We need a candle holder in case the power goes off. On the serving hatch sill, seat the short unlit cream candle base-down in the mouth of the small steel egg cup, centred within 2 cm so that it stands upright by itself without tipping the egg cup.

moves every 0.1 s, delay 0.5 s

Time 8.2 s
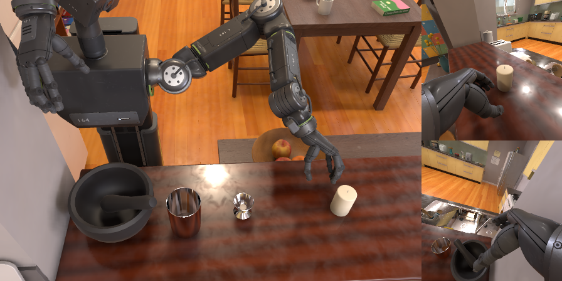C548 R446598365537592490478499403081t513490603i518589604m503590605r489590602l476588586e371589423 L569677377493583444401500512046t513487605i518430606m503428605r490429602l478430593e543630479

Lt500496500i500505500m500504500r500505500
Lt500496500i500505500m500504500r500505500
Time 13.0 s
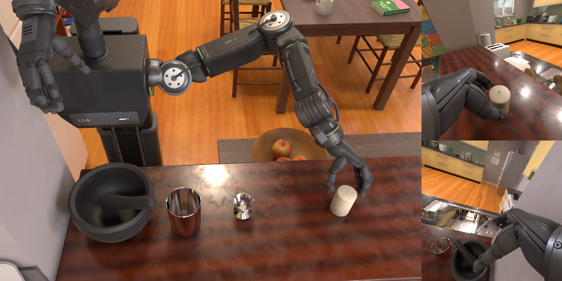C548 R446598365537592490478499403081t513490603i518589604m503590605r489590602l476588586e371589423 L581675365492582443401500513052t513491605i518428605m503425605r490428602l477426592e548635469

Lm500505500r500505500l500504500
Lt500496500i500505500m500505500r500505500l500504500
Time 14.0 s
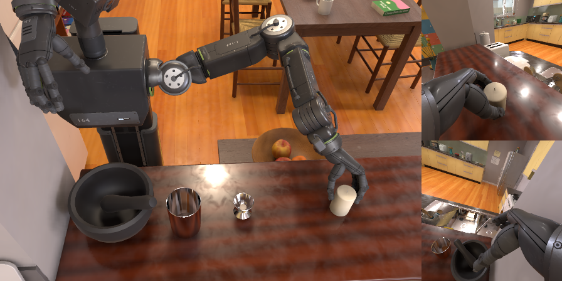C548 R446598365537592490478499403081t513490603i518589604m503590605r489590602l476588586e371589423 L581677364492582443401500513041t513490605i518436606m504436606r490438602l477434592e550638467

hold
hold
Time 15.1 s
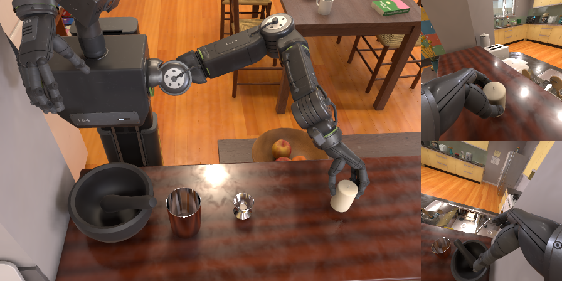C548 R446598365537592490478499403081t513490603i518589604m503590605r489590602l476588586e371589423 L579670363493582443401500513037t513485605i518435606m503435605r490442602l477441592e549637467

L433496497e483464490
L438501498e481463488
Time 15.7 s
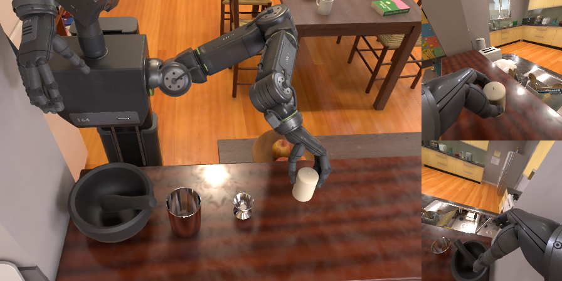C548 R446598365537592490478499403081t513490603i518589604m503590605r489590602l476588586e371588423 L552658362491582443401501516037t513485605i518435606m503435605r490442602l477441592e547629466

hold
hold
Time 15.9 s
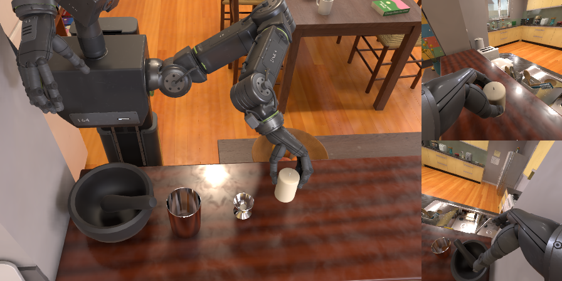C548 R446598365537592490478499403081t513490603i518589604m503590605r489590602l476588586e371589423 L542659361491582443401501516037t513485605i518435606m503435605r490442602l477441592e544623464

hold
hold
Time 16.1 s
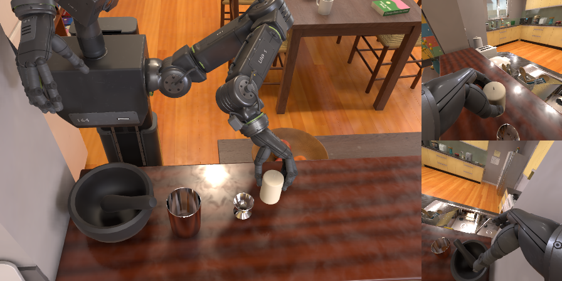C548 R446598365537592490478499403081t513490603i518589604m503590605r489590602l476588586e371588423 L537660361491582443401500517037t513485605i518435606m503435605r490442602l477441592e541619461

hold
L490499502
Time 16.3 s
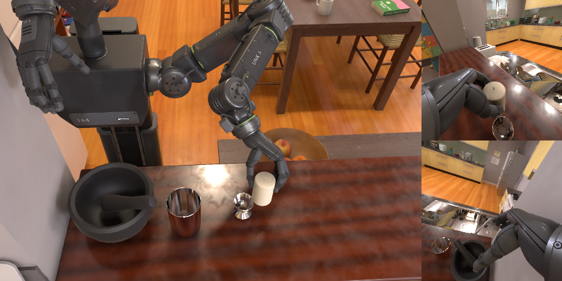C548 R446598365537592490478499403081t513490603i518589604m503590605r489590602l476588586e371588423 L532661360490582443401500517037t513485605i518435606m503435605r490442602l477441592e540617460

L482500504500500499500
L476504505
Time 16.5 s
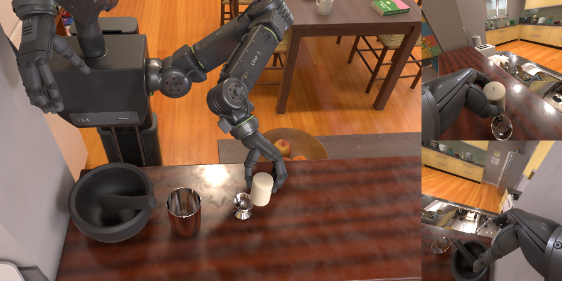C548 R446598365537592490478499403081t513490603i518589604m503590605r489590602l476588586e371588423 L531661360490582443402500517037t513485605i518435606m503435605r490442602l477441592e540617459

L475508505501500498500
L481511504
L488512503
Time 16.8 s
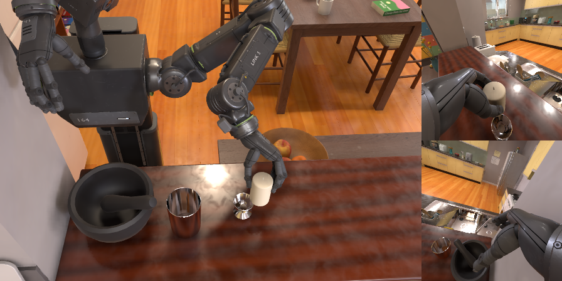C548 R446598365537592490478499403081t513490603i518589604m503590605r489590602l476588586e371588423 L531661360490582443402500517037t513485605i518435606m503435605r490442602l477441592e540617459

L494511502
L497509502
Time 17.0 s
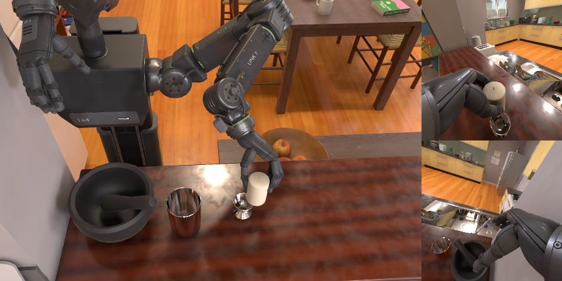C548 R446598365537592490478499403081t513490603i518589604m503590605r489590602l476588586e371588423 L528661361490582443402500517037t513485605i518435606m503435605r490442602l477441592e540616459

hold
hold
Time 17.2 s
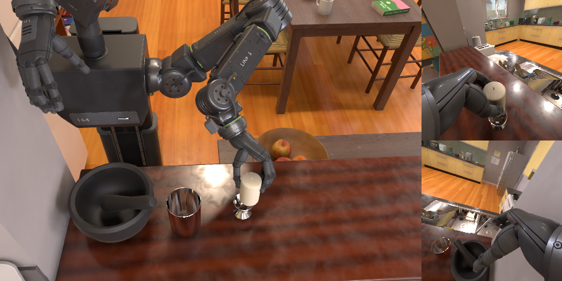C548 R446598365537592490478499403081t513490603i518589604m503590605r489590602l476588586e371588423 L524663361491582444402501517037t513485605i518435606m503435605r490442602l477441592e539614457

L499500501
hold
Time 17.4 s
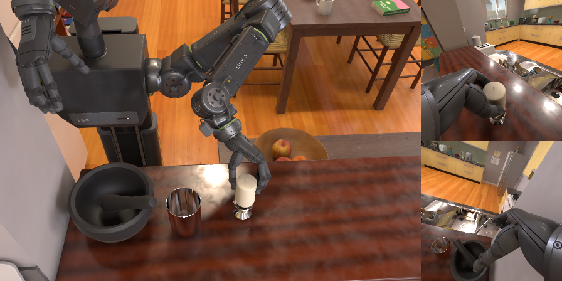C548 R446598365537592490478499403081t513490603i518589604m503590605r489590602l476588586e371588423 L523665362492582444402502517037t513485605i518435606m503435605r490442602l477441592e538613456

hold
hold
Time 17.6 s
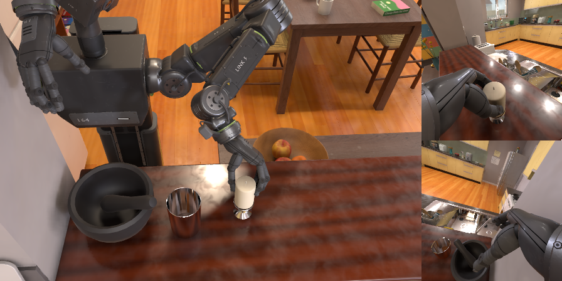C548 R446598365537592490478499403081t513490603i518589604m503590605r489590602l476588586e371588423 L523667362491582444402501517037t513485605i518435606m503435605r490442602l477441592e538614455

Lt501488498i500508499m500504499
Lt499500500i500500501m500500501
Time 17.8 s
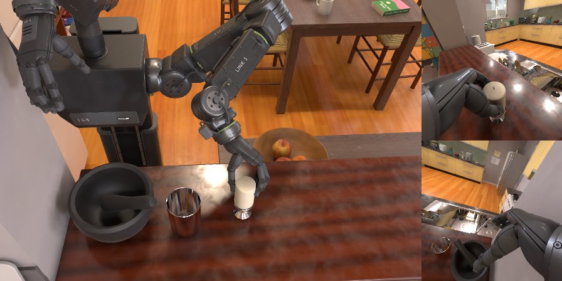C548 R446598365537592490478499403081t513490603i518589604m503590605r489590602l476588586e371588423 L523667362491582444402501517037t513485605i518435606m503435605r490442602l477441592e538614455

Lt500501500i500499500m500499500r500499500l500499500
Lt500501500i500498500m500498500r500498500l500498500
Lt500501500m500498500r500497500l500497500
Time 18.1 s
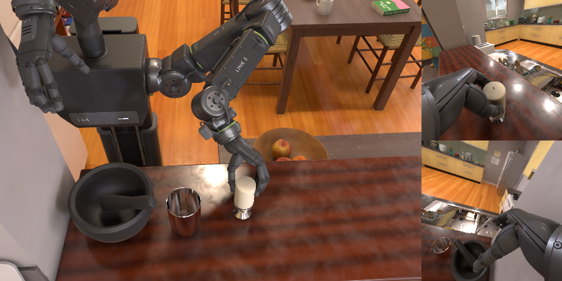C548 R446598365537592490478499403081t513490603i518589604m503590605r489590602l476588586e371588423 L523667362491582444402501517037t513485605i518435606m503435605r490442602l477441592e538614455

Lt500502500i500497500m500497500r500496500l500496500
Lt500509500i500493500m500492500r500488500l500487500
Lt500508500i500494500m500494500r500488500l500487500
Lt500505500r500490500
hold
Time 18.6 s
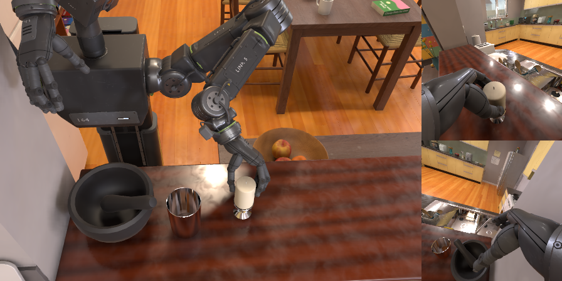C548 R446598365537592490478499403081t513490603i518589604m503590605r489590602l476588586e371588423 L523667362491582444402501517042t513487605i518433606m503433605r490441602l477439592e539614455

L499494504t500505500i500495500m500495500r500493500l500495498e496495505
L499486509t500510500i500490500m500490500r500490500l500491496e489488514
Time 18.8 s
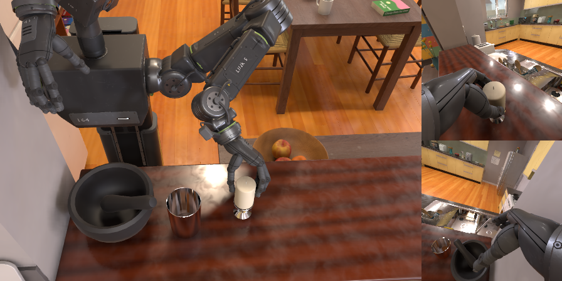C548 R446598365537592490478499403081t513490603i518589604m503590605r489590602l476588586e371588423 L523667362491583444402501517044t513488605i518432606m503432606r490438602l477437592e539614455

L501473515r500491500e485485526
L501458520
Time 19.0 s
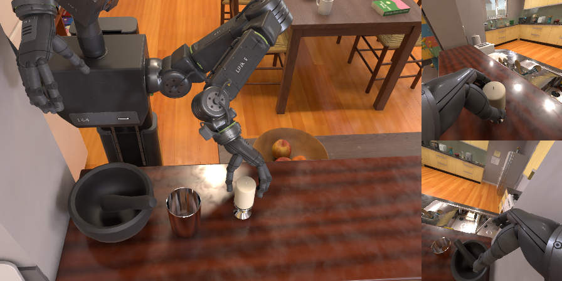C548 R446598365537592490478499403081t513490603i518589604m503590605r489590602l476588586e371588423 L523667362491583444402501517054t513494605i518428606m503427606r489431602l476428592e539614455

L502447521
L502442519
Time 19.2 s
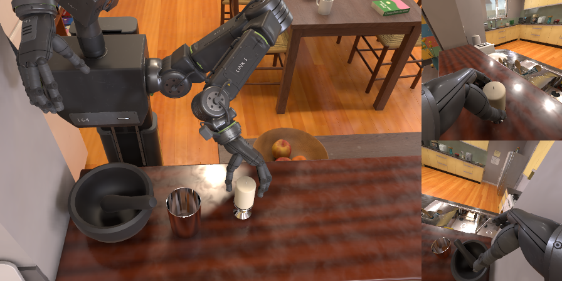C548 R446598365537592490478499403081t513490603i518589604m503590605r489590602l476588586e371588423 L523667362491582444402501517056t513495605i518427606m503426606r489427602l477426592e539614455

L501444515
L500450511
